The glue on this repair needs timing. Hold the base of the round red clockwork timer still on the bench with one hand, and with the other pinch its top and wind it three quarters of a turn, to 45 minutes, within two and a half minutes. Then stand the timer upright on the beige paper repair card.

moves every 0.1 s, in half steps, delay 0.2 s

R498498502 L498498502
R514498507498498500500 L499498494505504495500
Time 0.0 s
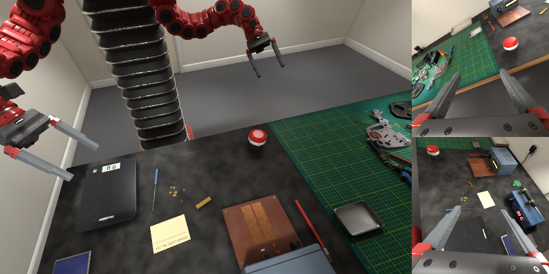C549 R423583309573565479486485402080e354549368 L551594414530549418408536487080e482572478

R536498517498496502500 L501496484513514485500
R568500533498492502500 L502494467523526473500
R598500550497488505500 L502492451533538463500
R620502560496488503500 L504490436542548453500
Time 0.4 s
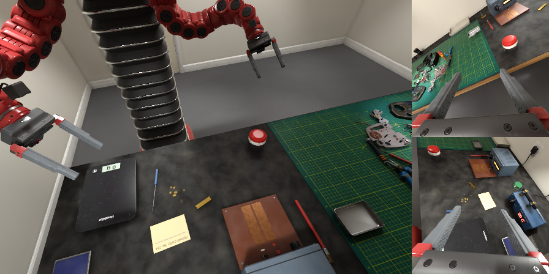C549 R428583311573565480488484402080e357549368 L551593411529552420410543496080e485570477

R631502566498488502500 L503488424549558448500
R634502569500490500500 L501486414552564445500
R634502571500492500500 L500486406553566449500
R634502571502494498500e591506517 L499482400553560457500
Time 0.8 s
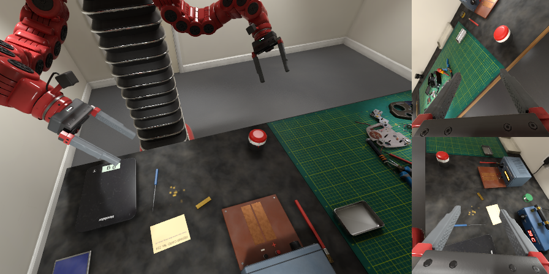C549 R449584321573567485496482402080e371551370 L551592399522566428431562536080e496564471

R634502571504494497500 L494480395551552468500
R632502572505496497500 L487474394548534484500
R633500574507498496500 L481472396545514499500e560426351
R633500574507500496500 L472468401540484517500e549416348
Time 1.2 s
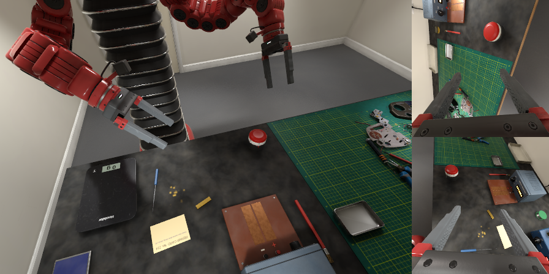C549 R470585331574566488499484401080e382552372 L551590383517579441460560569080e506556459

R633498574509502496500 L463466407537458531500e537406346
R633498576509504496500 L459460418532436537500e520402355
R631498574511506496500 L456462433528426537500e504408367
R629498574511508496500 L457466449522430530500
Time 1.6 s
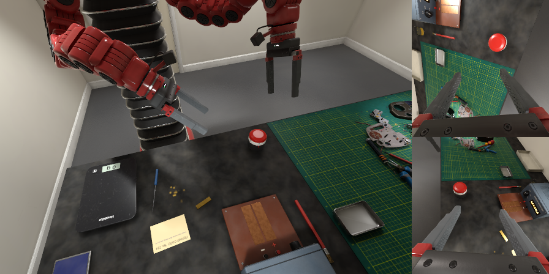C549 R496586344575565492498490401080e405552378 L546585365510593466442534574080e516539428

R627496575511510496500e572488533 L462470463516442521500e479440414
R611498566510510498500e601482545 L473482479511460512500e481462447
R592496555508508498500 L484486489
R562496537506506499500
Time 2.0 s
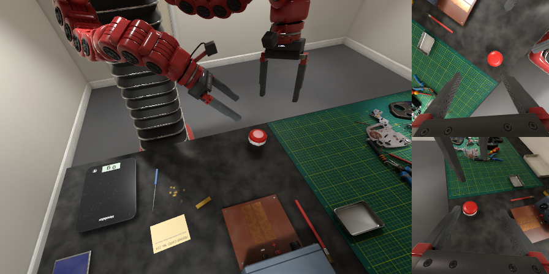C549 R518586356576564493494497400080e423551385 L540581357506598479415516551080e514528413

L496498501500498500500
R509494506 L496496501
R498496500 L496496501
hold
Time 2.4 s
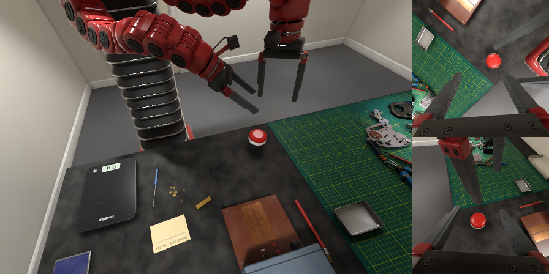C549 R526586361576564493491500400080e430548389 L539580357506598480413515548080e513527412

hold
hold
hold
R496494501 L496496503
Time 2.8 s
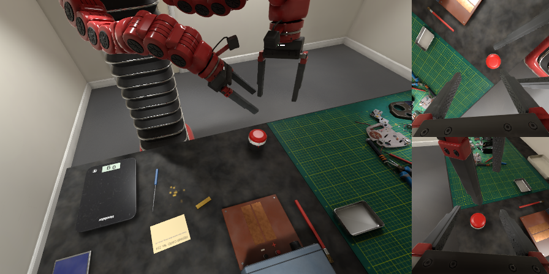C549 R526586361577564493491500400080e430548389 L539580357506598480413515548080e513527412

L496494503
hold
hold
hold
hold
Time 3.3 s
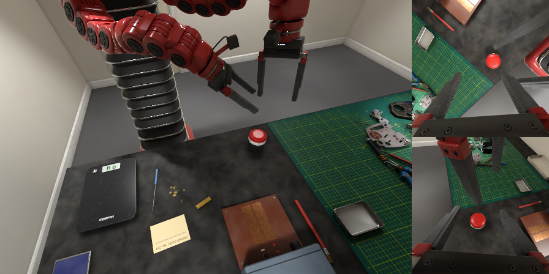C549 R526586361577564493491500400080e430548389 L539580357506598480413515548080e514527412

R496500503 L496500503
R496510503e504512499 L496512503e499514494
R498526502e504528499 L496526503e499530494
R498542500e506546499 L496544501e499548494
R498556500e506562501 L498556500e499560494
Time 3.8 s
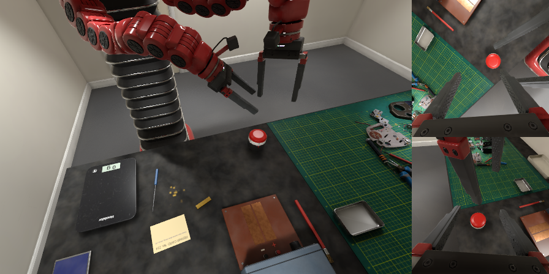C549 R526588361576564493491500400080e429550389 L539582357506598480413515548080e513529412

R498568498e505570503 L498568500e497570495
R496574501e505570505 L498572502e497572496
R496568503e505566503 L496568503e497568496
R496560503e504560501 L498560502e497562496
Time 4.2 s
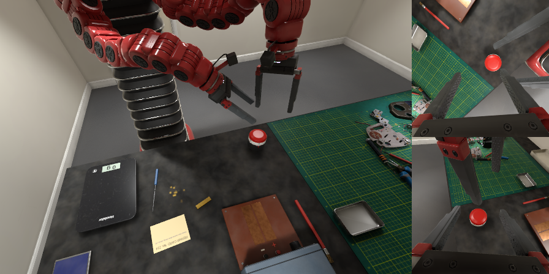C549 R526599361577564493491500400080e430561389 L539593357506598480413515548080e513540412

R498554500e504558501 L498554500e499560494
R498554500e506558501 L498552500e499558494
R498554500e504558501 L498554500e499558496
R498550500e504556499 L498550502e499556496
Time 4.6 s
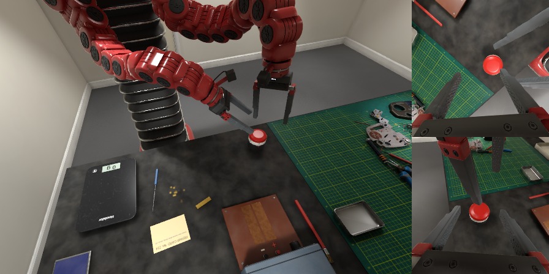C549 R526610361577564493491500400080e430571389 L539604357506598480413515548080e513550412

R498540502e504550499 L496540501e501550494
R498524502e504534499 L496522501
Re504516499
Re506506501
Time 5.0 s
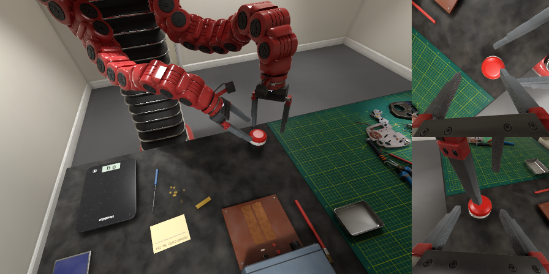C549 R526618361576564493491500400080e430580389 L539612357506598480413515548080e514559412

Re507502505 L499498504
Re507502505
R496498501 L498500502e495494497
Re507504505
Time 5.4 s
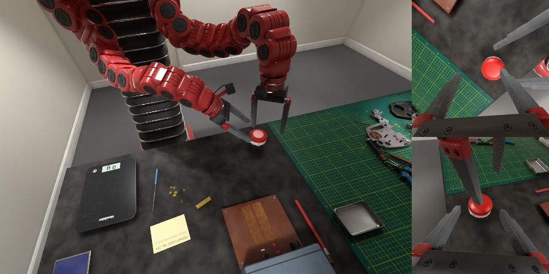C549 R526618361577564493491500400080e429580388 L539612357506598480413515548080e514560412

R498496502 L498496502
hold
R500504502500500498500 L498498502
R506512501498500492500 L498498502
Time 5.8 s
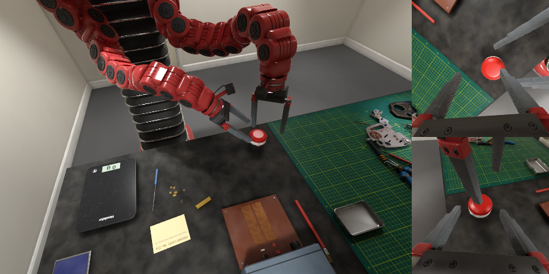C549 R526618361577564493491500400080e429579388 L539612357506598480413515548080e513559412

R514526499498500482500
R526544499498500470500
R534556497497500462500
R536558497497500464500
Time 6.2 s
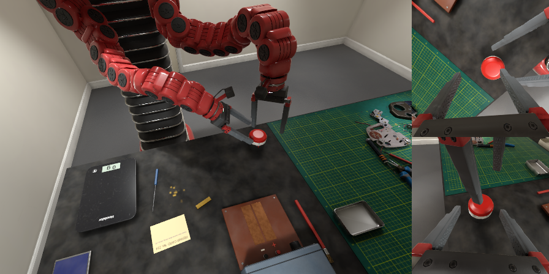C549 R529622361582557493492500400080e429584389 L539612357506598480413515548080e513559412

R532550498496502470500
R526538499498502480500
R519528502498502488500
R513514502
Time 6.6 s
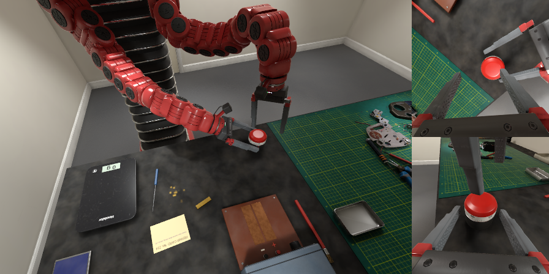C549 R534631360590542493492500400080e430591391 L539612357506598480413515548080e513559412

hold
hold
hold
hold
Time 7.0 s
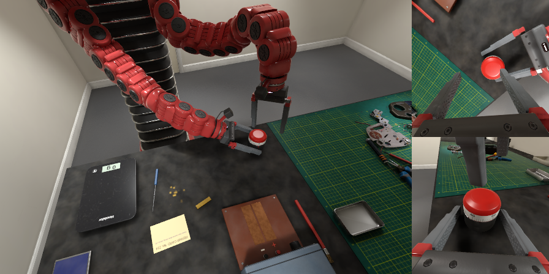C549 R537634360592539492491500400080e433592391 L539612357506598480413515548080e513559412

hold
hold
hold
R495496503
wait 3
R498496502500500500460
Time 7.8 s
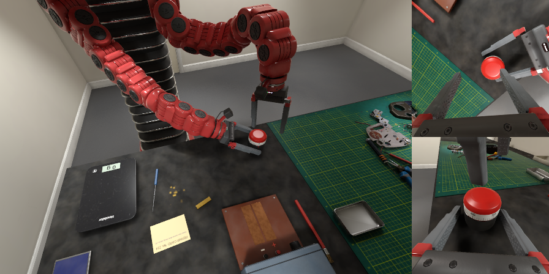C549 R537634360592539492491500400080e433592391 L539612357506598480413515548080e513559412

R498496502500500500460 L495500503504496501500
R498496502500500500460 L489502506509490504500
R496496501500500500460 L482506510518484507500e477486456
R496496503500500500490 L476510515522478510500e462474442
R496496501500500500490 L474524515524476509500e453480436
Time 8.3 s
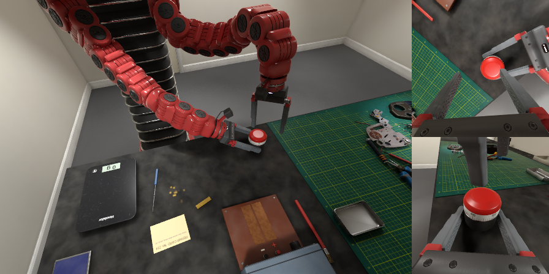C549 R537634360592539492491500400061e433592391 L539613357505598483412512545080e512558409

R496496501500500500490 L474536515524478507500
L480546512517486505500e478520460
R498496502 L487546507511492502500e494534481
L495542505e501534494
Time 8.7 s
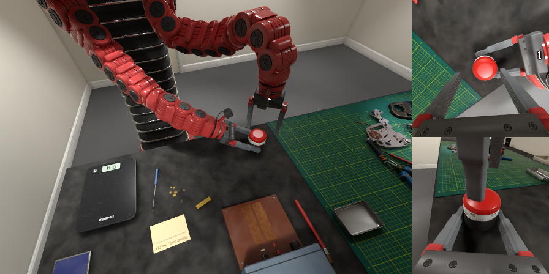C549 R537634360592539492491500400061e433592391 L535618360501600497406502534080e506557400

L496532503
L498518502
hold
L496500501
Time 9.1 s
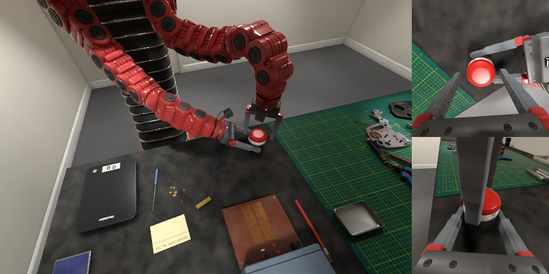C549 R537634360592539492491500400061e433592391 L534625360500600501405500532080e506562400

L496498501498500500460
L496496501498500500460
L498496502500500500460
L498496500500500500460
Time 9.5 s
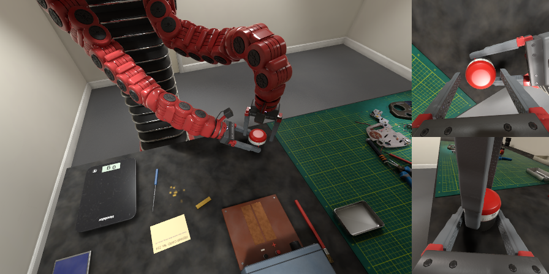C549 R537634360592539492491500400061e433592391 L534626360500600500405500532070e506562401

L498496500500506500490
L498496500500526498490
L498496502500554498490e500502498
L498496502500588500500
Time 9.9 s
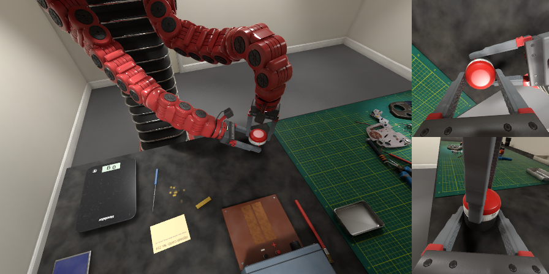C549 R537634360592539492491500400061e433592391 L534626360500600500405500532061e506562400

L498496500500612500500e496498493
L498496500500626500500
L498496500500630500500e495498495
L498496500498632500500e497496496
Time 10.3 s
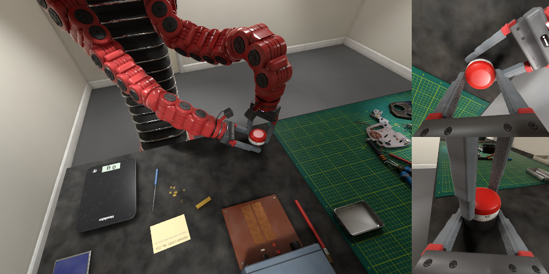C549 R537634360591539491490500400061e433592391 L534626360500600500434500575061e506563400

L498496502498634500500
L498496500500634500500e497500496
L498496500500634500500e497500496
L498496500500632500500e493496495
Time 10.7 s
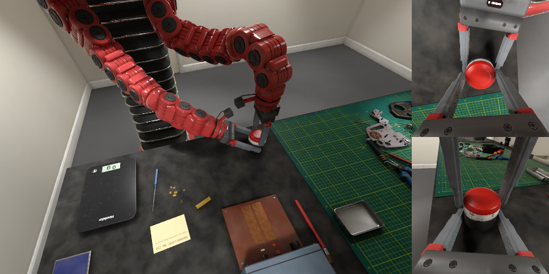C549 R537634360591539491491500400061e433592391 L534626360500600500505500600061e507563401

L498496500498632500500e496496499
L498496500498634500500
L498496500498634500500e499498496
L498496502500634500500
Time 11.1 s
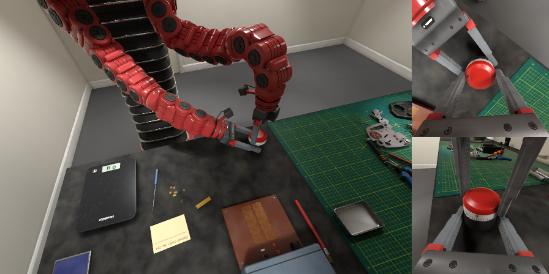C549 R537634360591539491490500400061e433592391 L534626360500600500573500568061e506562400

L498496500500632500500e495498497
L498496500500632500500e495498497
L498496500498634500500e499498496
L498496500498634500500e499498496
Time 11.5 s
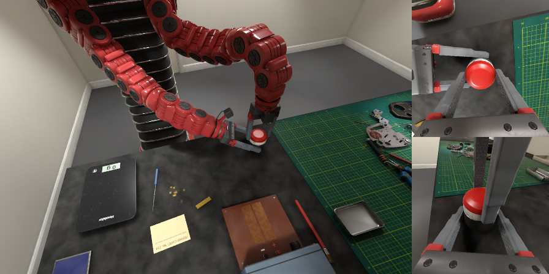C549 R537634360591540491490500400061e433592391 L534626360500600500600500497061e506562400

L498496502500634500500e499500496
L498496502500632500500e497498496
L498496502500632500500e497498496
L498496502500634500500e499500496
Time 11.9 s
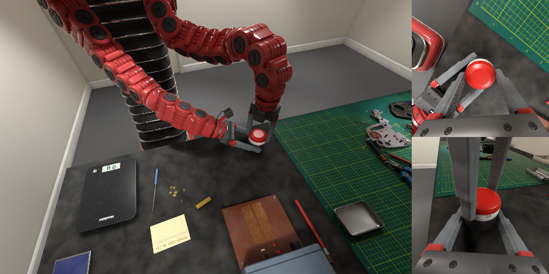C549 R537634360591539491490500400061e433592391 L534626360500600500569500427061e506562400

L496496501500630500500e496498493
L496496501500616500500
L496496501500596500500
L498496500500562500500
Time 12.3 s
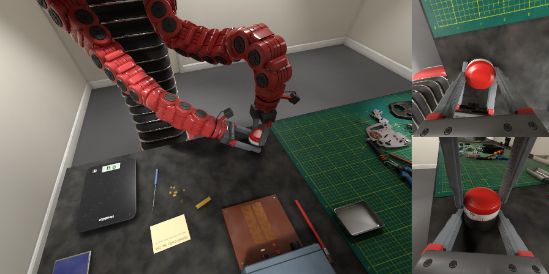C549 R537634360592539491490500400061e433592391 L534626360500600500508500400061e506562400

L498496502500532500500
hold
hold
hold
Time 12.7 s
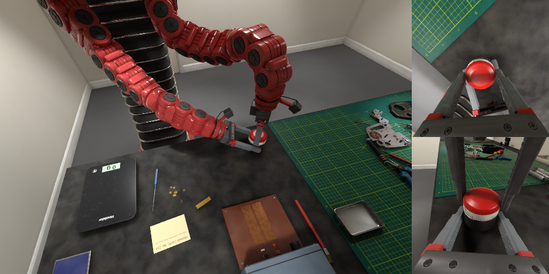C549 R537634360592539491490500400061e433592391 L534626360500600500465500406061e507563401

L498496502500500500519
hold
hold
hold
